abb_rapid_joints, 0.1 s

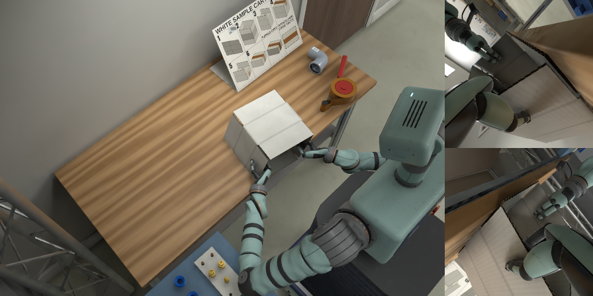R joints -1 26 -43 115 -64 -28 0, 418 -94 76, 97 -23 -1, 23 97 -3, 0, tips 14 32 104, 18 43 105, 4 39 104. L joints 22 46 -53 101 -132 -20 95, 475 99 76, 97 -24 0, 24 97 -4, 0, tips 12 -33 104, 18 -41 105, 5 -47 105. Torso joints 262. Base. Camera 6 628 1419, 38 -31 -87, -68 -74 -4
T_ROB_R: MoveAbsJ [-1.5,25.8,-43.3,114.7,-64.5,-28.1,0.5], vmax, fine, tool0;
T_ROB_R: g_MoveTo 0.0;
T_ROB_R: Set_thumb [14.3,31.7,104.0];
T_ROB_R: Set_index [17.7,43.3,105.3];
T_ROB_R: Set_middle [3.5,39.0,103.7];
T_ROB_L: MoveAbsJ [21.6,46.2,-53.2,101.3,-132.3,-19.8,94.6], vmax, fine, tool0;
T_ROB_L: g_MoveTo 0.0;
T_ROB_L: Set_thumb [12.2,-33.1,103.8];
T_ROB_L: Set_index [17.9,-41.2,105.2];
T_ROB_L: Set_middle [4.7,-46.9,104.6];
Set_torso [261.8];
Set_base [0.0,0.0,0.0];

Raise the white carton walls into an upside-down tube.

T_ROB_R: MoveAbsJ [1.1,31.1,-46.7,117.7,-54.0,-29.7,-8.6], vmax, fine, tool0;
T_ROB_R: g_MoveTo 0.3;
T_ROB_R: Set_thumb [14.7,61.2,88.0];
T_ROB_R: Set_index [15.6,22.0,93.6];
T_ROB_R: Set_middle [4.1,31.8,99.0];
T_ROB_L: MoveAbsJ [15.1,42.4,-47.6,103.0,-130.1,-20.0,90.9], vmax, fine, tool0;
T_ROB_L: Set_thumb [19.6,-63.3,86.7];
T_ROB_L: Set_index [15.0,-19.0,92.5];
T_ROB_L: Set_middle [4.4,-36.7,99.1];
Set_base [-0.1,0.0,0.0];
